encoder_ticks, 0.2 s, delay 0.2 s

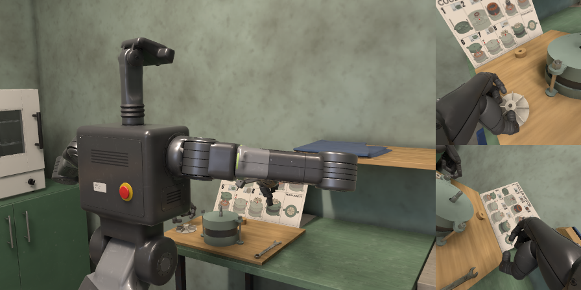R joints 80 69 -95 130 28 -36 43, 451 -177 178, 43 5 -90, 66 66 35, 12, tips 17 28 106, 17 66 108, 7 44 74, -10 40 66, -21 39 60. L joints 42 62 -67 116 43 -38 57, 424 171 48, -3 -37 -93, -98 20 -5, 24, tips 17 -19 106, 16 -75 108, 6 -43 74, -10 -40 66, -22 -39 59. Torso joints 322. Base. Camera -832 -853 595, 82 56 -15, 56 -83 -2
2958,2828,969,3522,2364,1633,2541,12,17,28,106,17,66,108,7,44,74,-10,40,66,-21,39,60,2527,2749,1284,3369,2535,1614,2702,24,17,-19,106,16,-75,108,6,-43,74,-10,-40,66,-22,-39,59,322,0,0,2048

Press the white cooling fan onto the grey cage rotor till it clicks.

2958,2829,969,3522,2364,1633,2541,12,17,27,106,17,67,108,7,44,74,-10,40,66,-21,39,59,2509,2736,1281,3350,2514,1630,2704,24,17,-20,107,16,-75,108,6,-43,73,-10,-41,65,-21,-39,59,322,0,0,2048
